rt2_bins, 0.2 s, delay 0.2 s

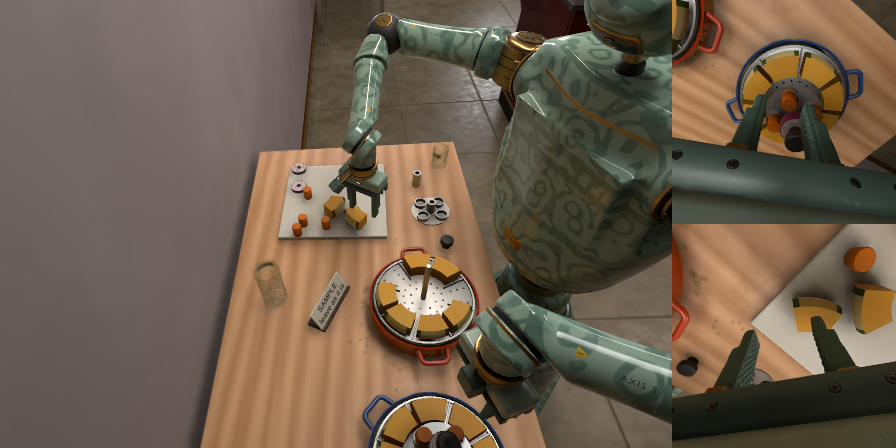R 414 -235 110, -1 0 -100, 63 -78 0, 55. L 421 301 227, 0 0 -100, -3 100 0, 36. Base. Camera 648 454 867, -15 -65 -75, -95 30 -7

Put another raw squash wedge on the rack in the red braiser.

0 142 99 122 129 129 131 128 128 128 128 128 128 128 172 128 128 128
